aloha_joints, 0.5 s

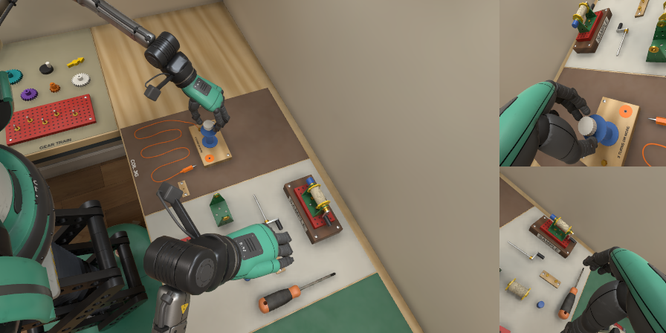R joints 42 73 -12 136 68 -93 47, 422 -262 229, 0 0 -100, 100 0 0, 96, tips 15 -12 123, 21 106 124, 4 106 125, -13 107 122, -28 104 102. L joints 122 53 -124 113 89 -36 16, 503 123 101, -1 0 -100, -72 69 1, 32, tips 15 -23 124, 24 -71 125, 6 -70 125, -10 -40 66, -21 -39 60. Torso joints 238. Base. Camera 331 -373 785, 27 42 -87, 89 -45 6
[2.124, 0.929, -2.167, 1.965, 1.550, -0.626, 0.273, 0.34, 0.015, -0.023, 0.124, 0.024, -0.071, 0.125, 0.006, -0.070, 0.125, -0.010, -0.040, 0.066, -0.021, -0.039, 0.060, 0.738, 1.270, -0.212, 2.371, 1.184, -1.617, 0.817, 1.00, 0.015, -0.012, 0.123, 0.021, 0.106, 0.124, 0.004, 0.106, 0.125, -0.013, 0.107, 0.122, -0.028, 0.104, 0.102, 0.238, 0.000, 0.000, 0.000]

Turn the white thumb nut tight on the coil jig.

[2.000, 0.808, -1.996, 2.081, 0.994, -1.192, 1.519, 0.33, 0.016, -0.023, 0.124, 0.024, -0.071, 0.125, 0.006, -0.071, 0.126, -0.010, -0.041, 0.066, -0.021, -0.039, 0.060, 0.733, 1.267, -0.207, 2.370, 1.182, -1.618, 0.815, 1.00, 0.015, -0.012, 0.123, 0.021, 0.106, 0.124, 0.004, 0.106, 0.125, -0.013, 0.107, 0.122, -0.028, 0.104, 0.102, 0.238, 0.000, 0.000, 0.000]
